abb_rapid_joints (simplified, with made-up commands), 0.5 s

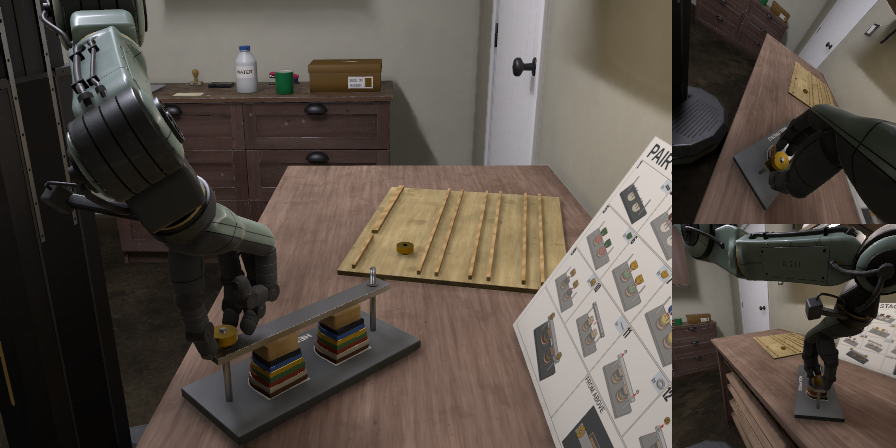R joints 54 38 43 27 -107 -133, 444 -369 105, 1 0 -100, 15 99 0, 38, tips 20 28 149, 30 84 150, 8 85 150, -13 49 79. Torso joints 826. Base. Camera 737 -924 452, -27 90 -35, 96 28 -2
MoveAbsJ [53.8,38.0,43.2,26.9,-107.0,-133.2], v10, fine, tool0;
g_MoveTo 37.7;
Set_thumb [19.5,27.7,148.7];
Set_index [30.4,84.0,150.3];
Set_middle [7.7,84.9,150.0];
Set_ring [-13.3,48.8,79.4];
Set_torso [826.2];
Set_base [0.0,0.0,0.0];

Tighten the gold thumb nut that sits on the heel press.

MoveAbsJ [53.2,38.8,42.0,25.6,-107.4,-134.8], v20, fine, tool0;
Set_thumb [19.7,27.5,148.7];
Set_index [30.4,83.9,150.3];
Set_middle [7.7,84.8,150.0];
Set_ring [-13.3,49.1,78.8];
